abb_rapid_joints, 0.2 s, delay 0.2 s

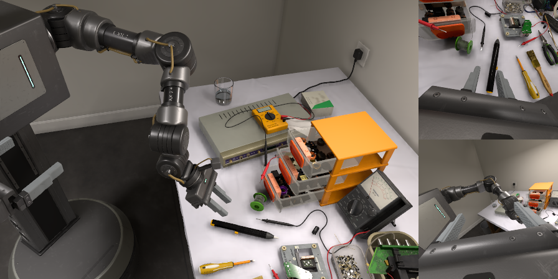R joints 58 44 -23 113 -57 36 -96, 467 -138 1205, -8 99 -7, 99 8 -7, 110. L joints 89 14 -118 84 -60 -41 -3, 686 186 831, 65 21 -73, 30 -95 0, 36. Torso joints 700. Camera 960 -313 1649, -39 60 -70, 84 54 -1
T_ROB_R: MoveAbsJ [58.2,44.4,-22.7,113.5,-56.6,36.4,-95.6], vmax, fine, tool0;
T_ROB_R: g_MoveTo 110.0;
T_ROB_L: MoveAbsJ [89.4,14.1,-117.7,83.6,-60.2,-41.0,-3.0], vmax, fine, tool0;
T_ROB_L: g_MoveTo 36.0;
Set_torso [700.3];

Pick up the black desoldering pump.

T_ROB_R: MoveAbsJ [58.2,44.5,-22.7,113.6,-56.6,36.4,-95.5], vmax, fine, tool0;
T_ROB_L: MoveAbsJ [90.1,13.8,-118.0,85.8,-62.5,-41.2,0.3], vmax, fine, tool0;
